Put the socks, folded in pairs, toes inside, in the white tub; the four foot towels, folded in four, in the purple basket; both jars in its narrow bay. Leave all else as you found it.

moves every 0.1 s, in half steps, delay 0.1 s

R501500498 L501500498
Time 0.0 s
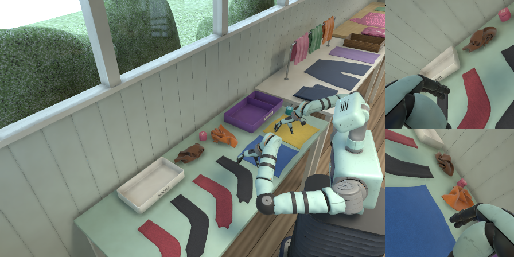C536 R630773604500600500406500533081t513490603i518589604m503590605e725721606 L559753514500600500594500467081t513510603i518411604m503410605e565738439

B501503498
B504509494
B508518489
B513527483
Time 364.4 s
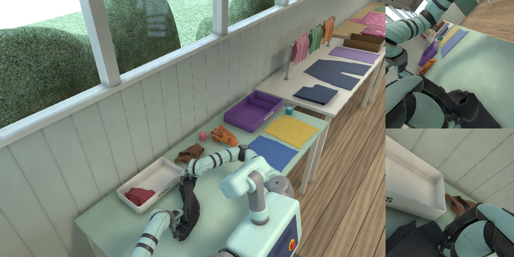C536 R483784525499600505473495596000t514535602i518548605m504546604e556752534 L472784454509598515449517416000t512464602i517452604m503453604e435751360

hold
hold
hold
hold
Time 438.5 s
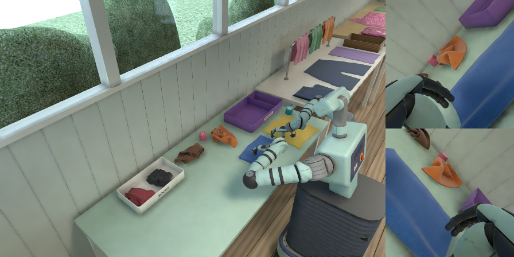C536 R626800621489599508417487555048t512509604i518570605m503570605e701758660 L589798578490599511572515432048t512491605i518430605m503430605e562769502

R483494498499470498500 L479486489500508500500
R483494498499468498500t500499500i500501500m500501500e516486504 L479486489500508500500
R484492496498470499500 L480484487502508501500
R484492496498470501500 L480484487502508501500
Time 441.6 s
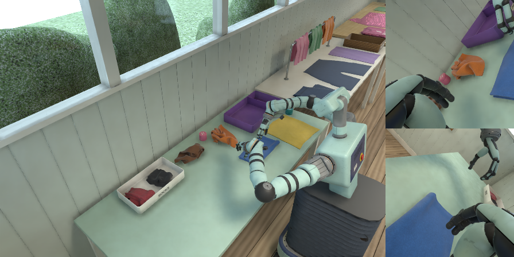C536 R602790618496600496432495427054t513506604i518573605m503573605e687754657 L559778564492598519540520411048t512491605i518430605m503430605e568745460

hold
hold
R496522491500498500500
R487542483500496500500
R487546481
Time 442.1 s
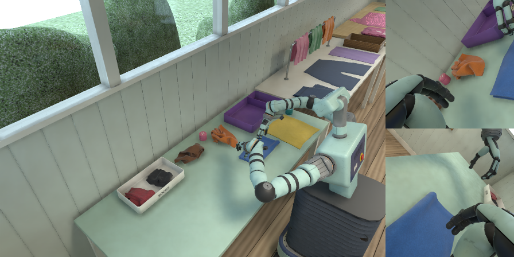C536 R602791618496600496432495427054t513506604i518573605m503573605e687756656 L559778564492598519540520411048t512491605i518430605m503430605e568745461

R489544482500498500500
R490540484
R490536486501498502500
R495532489
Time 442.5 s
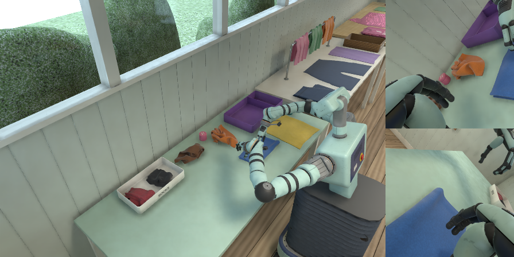C536 R598802613497600496434495425054t513506604i518573605m503573605e683762654 L559778564492598519540520411048t512491605i518430605m503430605e568745461

R496526491
R498522494
R499522496
R499518498
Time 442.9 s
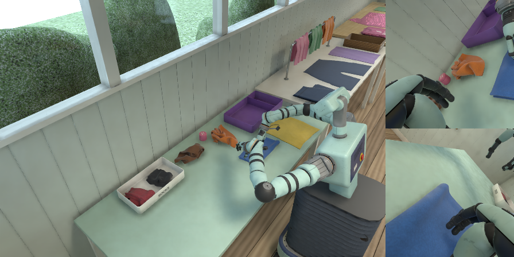C536 R597809611496600496434494425054t513506604i518573605m503573605e682766653 L559778564492598519540520411048t512491605i518430605m503430605e568745461

R499514498
R501512498
R501512498
R502510499500498500500
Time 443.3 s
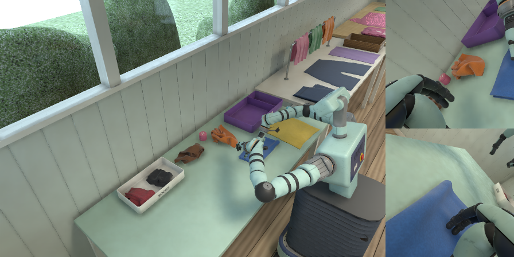C536 R596812611496600496434494425055t513505604i518573605m503573605e681767652 L559778564492598519540520411048t512491605i518430605m503430605e568745461

R502510499
Rt500501500
Rt500502500
Rt500504500i500497500m500498500
Rt500508500i500495500
Rt501516500i500490500m500495500
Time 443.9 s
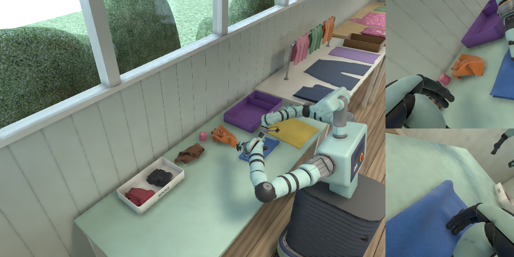C536 R596812611496600497435495424055t513505604i518573605m503572605e681767652 L559778563492598519540520411048t512491605i518430605m503430605e568745461

Rt501523498i500487499m500493499
Rt501522497i500488498m500493499
Rt501518496i500490498m500492499
Rt501508499i500494499m500494500
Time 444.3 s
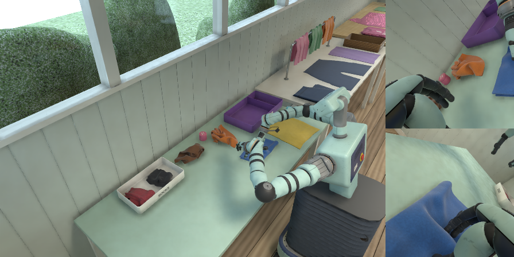C536 R597812611496600497435495424030t513521603i518561604m503566604e681767652 L559778564492598519540520411048t512491605i518430605m503430605e568745461

Rt500501501i500497501
Rt500497502i500499501m500498501
Rm500498501
Rt500495501i500501500m500499500
Rt500492502i500503501m500500501
Rt499490502i500505501m500501501
Rt499490502m500502501
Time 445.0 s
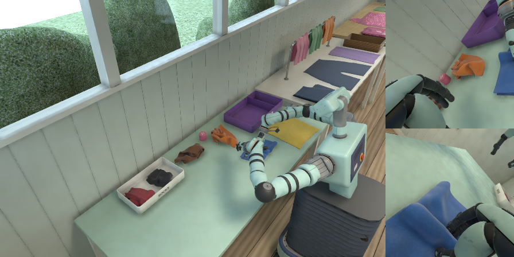C536 R596812611496600496435494424020t513526603i517557605m503560605e681768652 L559778563492598519540520411048t512491605i518430605m503430605e568745461

Rt499490501i500505500
Rt500489501
Rt500489501i500504500
Rt500496501i500499500m500498500
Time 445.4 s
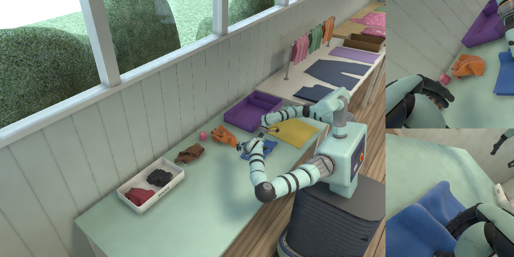C536 R596812611496600496435494424028t513521603i517561605m503561605e681768652 L559778563492598519540520411048t512491605i518430605m503430605e568745461

Rt500504500i500497500
Rt501512498i500492499m500496499
Rt502518496i500489498m500494498
Ri500489497m500494498
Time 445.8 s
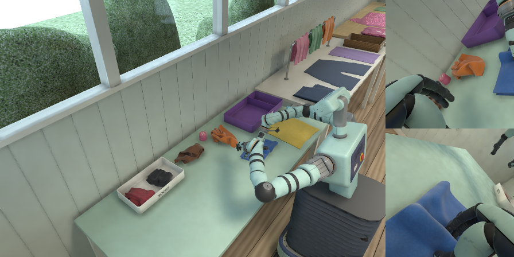C536 R596812611496600496435495424025t513522603i517559605m503560605e681768652 L559778563492598519540520411048t512491605i518430605m503430605e568745461

Rt501512497i500491498m501494499
hold
Rt501510497i500493499m500495500
Rt501511496i500492498m500495499
Rm500494499
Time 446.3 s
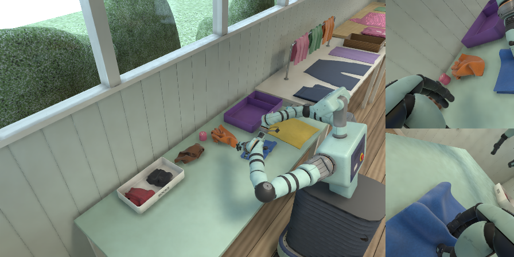C536 R596812611496600496435494424010t514531602i518553604m504555604e681768652 L559778564492598519540520411048t512491605i518430605m503430605e568745461

R502508499t501512496i499492498
hold
Ri499491497m500495498
Rt501513495i500491497m500494498
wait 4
R502502499
R502494499
R502488499
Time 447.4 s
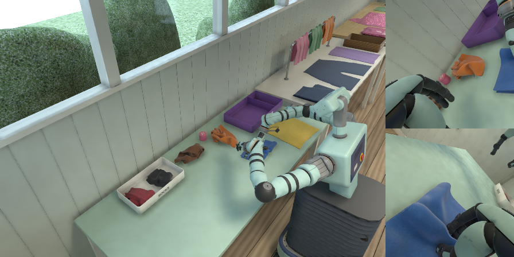C536 R596812611496600496435494424008t514531603i518551604m503552604e681768652 L559778564492598519540520411048t512491605i518430605m503430605e568745461

R502482499
R502478499t500514495e497480503
R502476499
R502474499i500491497
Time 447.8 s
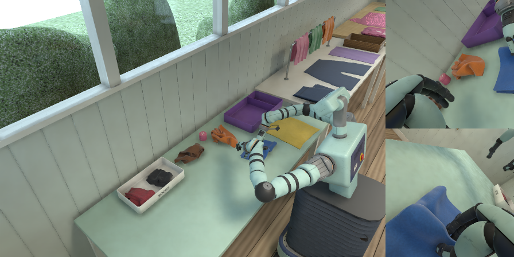C536 R596808611496600496435494424007t514531603i518551604m503551604e681765652 L559778564492598519540520411048t512491605i518430605m503430605e568745460

R502472499m500495499
R502470501
R503468503498500501500i499490497
R501464504497500503500t501514495
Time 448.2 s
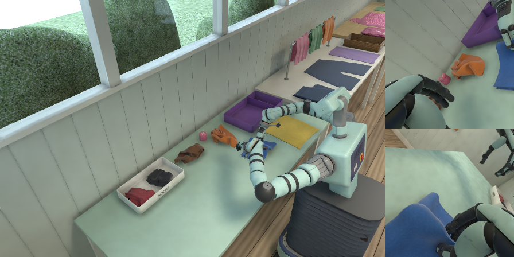C536 R596801611496600496435494424007t514531603i518551604m503551605e681761653 L559778564492598519540520411048t512491605i518430605m503430605e568745460

R501462504497500503500m501495498
R502462506497500503500t501515494
R502460508497500503500i499490496m501494498
R502456508497500503500m500494498
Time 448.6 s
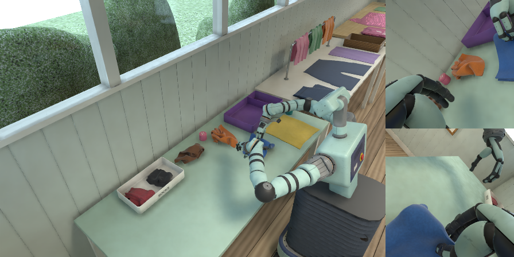C536 R596793613494600493435491425007t514531603i518551605m504551605e682758654 L559778564492598519540520411048t512491605i518430605m503430605e568745460

R502454508497500503500
R502450508495500503500
R503448510495500503500t501515494
R503448512495500505500
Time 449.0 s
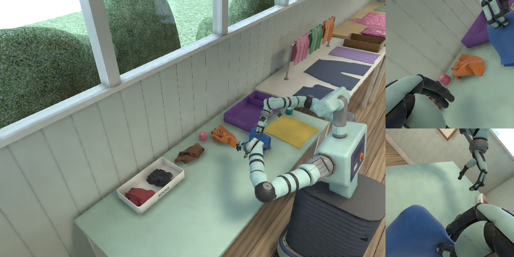C536 R596783614492599491435487425007t514531603i517551605m503551605e683753655 L559778564492598519540520411048t512491605i518430605m503430605e568745460

R503448510493500506500
R502468506
hold
hold
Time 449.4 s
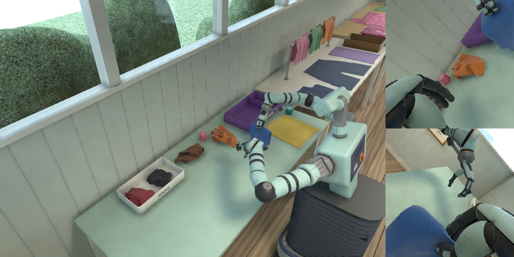C536 R596773616488598487436483425007t514531603i517551605m503551605e683750656 L559778564492598519540520411048t512491605i518430605m503430605e568745460

hold
hold
hold
hold
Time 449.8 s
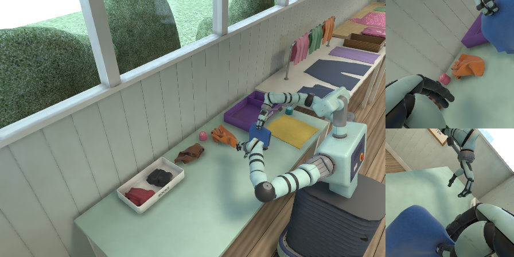C536 R596773616489598487436483425007t514531603i517551605m503551605e683750656 L559778564492598519540520411048t512491605i518430605m503430605e568745460

hold
hold
hold
hold
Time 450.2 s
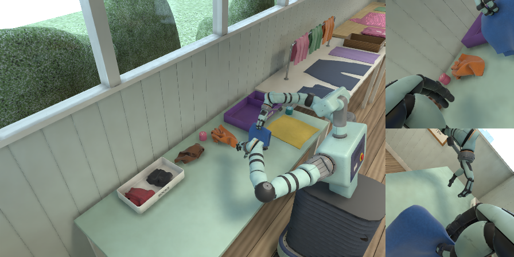C536 R596773616489598487436483425007t514531603i517551605m503551605e683750656 L559778564492598519540520411048t512491605i518430605m503430605e568745460

hold
hold
hold
hold
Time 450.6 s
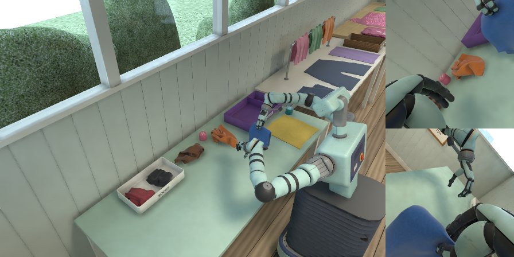C536 R596773616489598487436483425007t514531603i517551605m503551605e683750656 L559778564492598519540520411048t512491605i518430605m503430605e568745460

hold
hold
hold
hold
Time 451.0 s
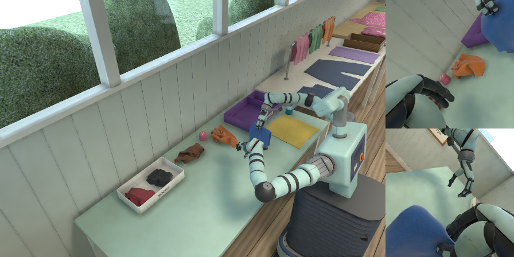C536 R596773616489598487436483425007t514531603i517551605m503551605e683750656 L559778564492598519540520411048t512491605i518430605m503430605e568745460

hold
hold
hold
hold
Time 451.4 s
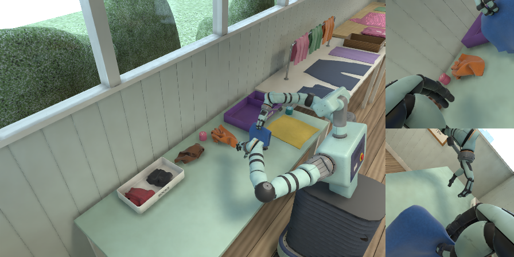C536 R596773616489598487436483425007t514531603i517551605m503551605e683750656 L559778564492598519540520411048t512491605i518430605m503430605e568745460

hold
hold
hold
hold
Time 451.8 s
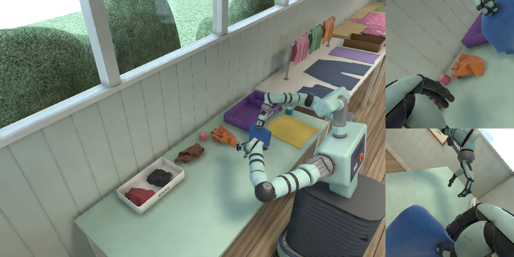C536 R596773616489598487436483425007t514531603i517551605m503551605e683750656 L559778564492598519540520411048t512491605i518430605m503430605e568745460

hold
hold
hold
hold
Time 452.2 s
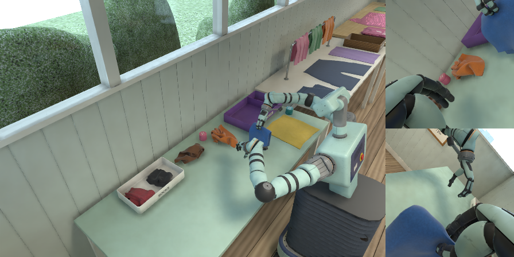C536 R596773616489598487436483425007t514531603i517551605m503551605e683750656 L559778564492598519540520411048t512491605i518430605m503430605e568745460

hold
hold
hold
hold
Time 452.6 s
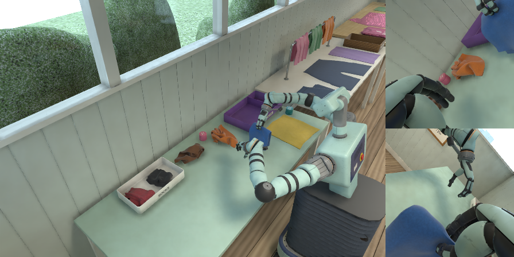C536 R596773616489598487436483425007t514531603i517551605m503551605e683750656 L559778564492598519540520411048t512491605i518430605m503430605e568745460

hold
hold
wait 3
R501500498 L501500498
R500500494 L501500496 B501498500
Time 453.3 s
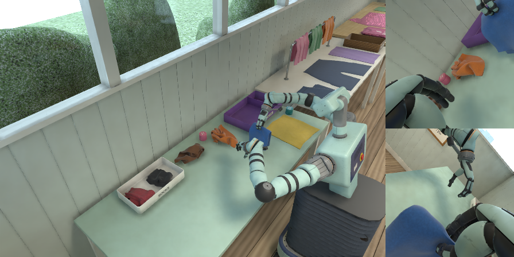C536 R596773616489598487436483425007t514531603i517551605m503551605e683750656 L559778564492598519540520411048t512491605i518430605m503430605e568745460

R500498492 L500500492 B501497500
R500500494 L500500492 B502496500
R501500487 L499500490 B503495500
R498500486 L499500488 B503494500
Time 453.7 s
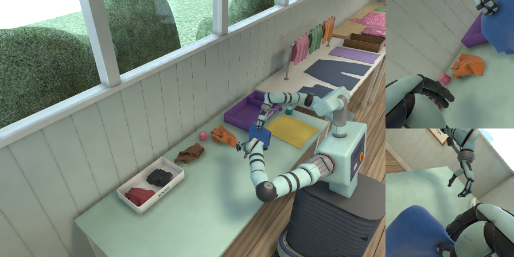C536 R596773616489598487436483425007t514531603i517551605m503551605e683750657 L559778563492598519540521411048t512491605i518430605m503430605e569744460

R498500484 L498500484 B503493500
R499498482 L499500482 B504492500
R497498480 L496500478 B505491500
R495500481 L494500479 B505490500
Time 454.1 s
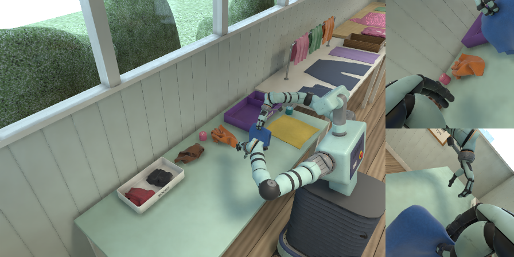C536 R596773616489599487436483425007t514531603i517551605m503551605e683749659 L559778563492598519540521411048t512491605i518430605m503430605e573741460

R496500476 L496500476 B505489500
R497500474 L497498474 B506488501
R497500474 L495500472 B506488501
R495500472 L493502473 B506487500
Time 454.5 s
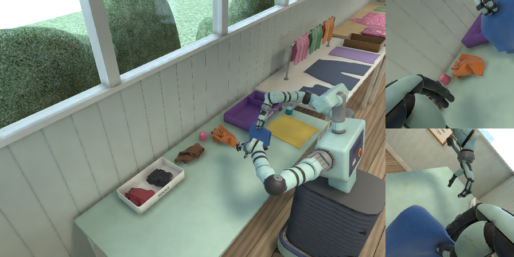C536 R596773616489598487436483425007t514531603i517551605m503551605e681749663 L559778563492598519540521411048t512491605i518430605m503430605e579734461

R494500469 L494500470 B507487500
R494500470 L496498470 B507486500
R494500470e486490493 L494500469 B507486500
R496500470 L496500470 B507486500
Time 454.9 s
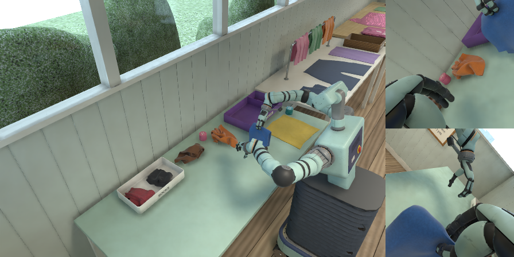C536 R596773616489599487436483425007t514531603i517551605m503551605e679749668 L559778563492598519540521411048t512491605i518430605m503430605e587723464

R494498469 L494500469 B507485500
R493500467 L493500467 B507485500
R496500468 L494500469 B508485500
R494498469 L494500469 B508486501
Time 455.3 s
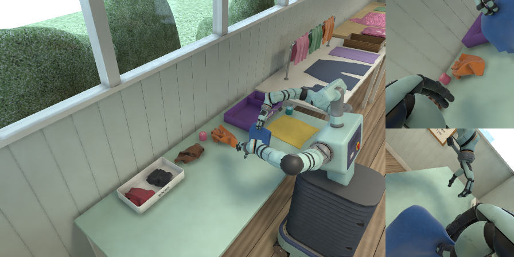C536 R596773616489599487436483425007t514531603i517551605m503551605e678747673 L559778563492598519540521411048t512491605i518430605m503430605e596713471

R492500469 L492500469 B507486501
R494500469 L493500467 B507486500
R496500470 L496498468 B507486500
R497500472 L495498472 B506487500
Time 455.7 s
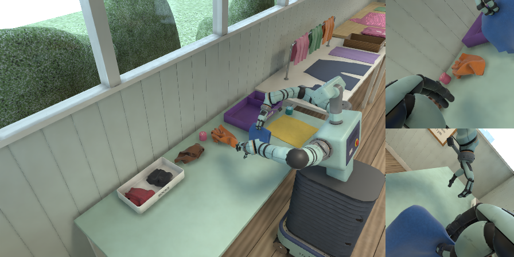C536 R596773616489599487436483425007t514531603i517551605m503551605e675746678 L559778563492598519541521411048t512491605i518430605m503430605e603710475

R495500474 L495500472 B506487500
R495498472 L495500472 B506488500
R495500474 L496500476 B506489500
R496500476 L496502476 B505489500
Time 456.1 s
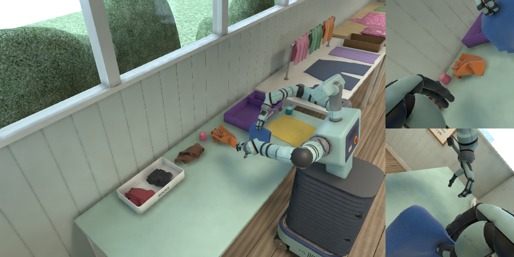C536 R596773616489599487436483425007t514531603i517551605m503551605e673745681 L559778563492598519541521411048t512491605i518430605m503430605e608711478

R497500480 L496500478 B505490500
R499500482 L499498480 B505491500
R497500482 L497500482 B504492501
R498500484 L498500484 B503493501
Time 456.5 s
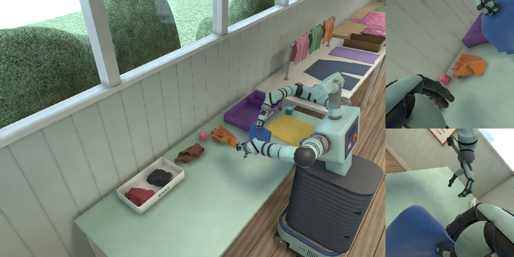C536 R596773616489598487436483425007t514531603i517551605m503551605e672745684 L559778563492598519541521411048t512491605i518430605m503430605e612712480

R501498487 L498500486 B503494500
R501498489 L499500490 B502496500
R500500492 L500500494 B502497500
L500500494 B501497500
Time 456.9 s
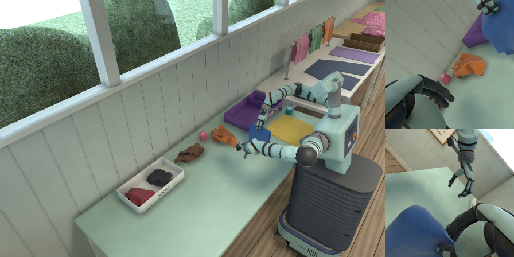C536 R596773616489598487436483425007t514531603i517551605m503551605e671744685 L559778563492598519541520411048t512491605i518430605m503430605e614713482

R501500498
hold
hold
L501500498
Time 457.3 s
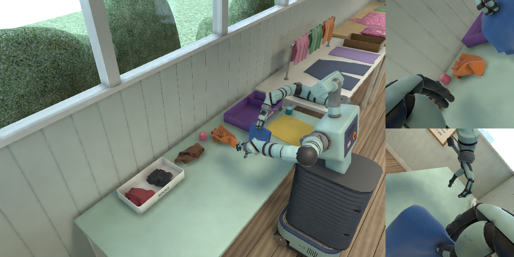C536 R596773616489598487436483425007t514531603i517551605m503551605e670744685 L559778563492598519541520411048t512491605i518430605m503430605e615713482

hold
hold
hold
hold
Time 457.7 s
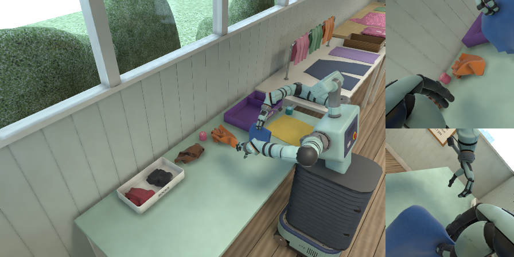C536 R596773616489598487436483425007t514531603i517551605m503551605e670744685 L559778563492598519541520411048t512491605i518430605m503430605e615713482

hold
hold
hold
hold
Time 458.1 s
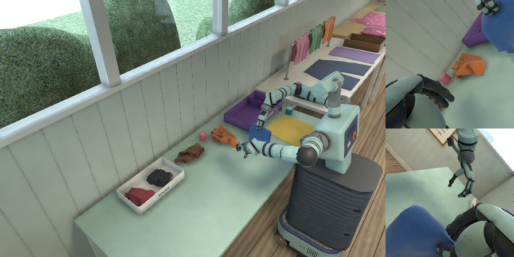C536 R596773616489598487436483425007t514531603i517551605m503551605e670744685 L559778563492598519541520411048t512491605i518430605m503430605e615713482

hold
hold
hold
hold
